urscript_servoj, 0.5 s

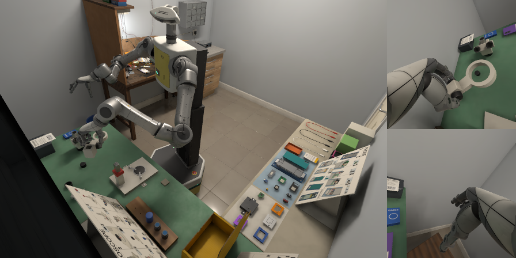R joints 29 54 -49 130 0 -91 92, 603 -278 204, 35 -2 -94, 85 -42 32, 104, tips 9 -10 133, 25 112 135, 6 113 135, -11 113 131. L joints 31 51 -16 116 54 -82 5, 647 327 245, 8 10 -99, -83 56 -1, 48, tips 13 -19 134, 25 -82 135, 7 -82 135, -11 -47 60. Torso joints 791. Base. Camera 673 1176 956, -46 -64 -62, -84 54 7
servoj([0.4983, 0.9436, -0.8506, 2.2627, 0.0070, -1.5955, 1.5971]) # right
rq_move(0) # right
set_thumb([0.009, -0.010, 0.133]) # right
set_index([0.025, 0.112, 0.135]) # right
set_middle([0.006, 0.113, 0.135]) # right
set_ring([-0.011, 0.113, 0.131]) # right
servoj([0.5336, 0.8877, -0.2706, 2.0185, 0.9448, -1.4308, 0.0909]) # left
rq_move(138) # left
set_thumb([0.013, -0.019, 0.134]) # left
set_index([0.025, -0.082, 0.135]) # left
set_middle([0.007, -0.082, 0.135]) # left
set_ring([-0.011, -0.047, 0.060]) # left
set_torso([0.791])
set_base([0.000, 0.000, 0.0000])

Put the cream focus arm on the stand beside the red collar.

servoj([0.5005, 0.9431, -0.8507, 2.2616, 0.0081, -1.5976, 1.5961]) # right
set_middle([0.007, 0.113, 0.135]) # right
servoj([0.3137, 1.0927, 0.0013, 2.0287, 1.5316, -1.4148, -0.6205]) # left
rq_move(174) # left
set_thumb([0.016, -0.060, 0.120]) # left
set_index([0.024, -0.060, 0.130]) # left
set_middle([0.006, -0.061, 0.128]) # left
set_base([0.000, 0.000, -0.0006])
